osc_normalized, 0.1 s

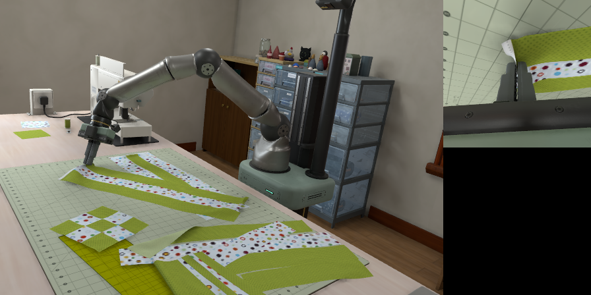R 693 -202 32, 40 26 -88, -55 83 0, 2. Camera 1086 1019 497, -59 -75 -29, -80 59 10

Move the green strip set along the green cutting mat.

[-0.067, -0.025, 0.078, -0.002, 0.004, -0.046, 1.00]
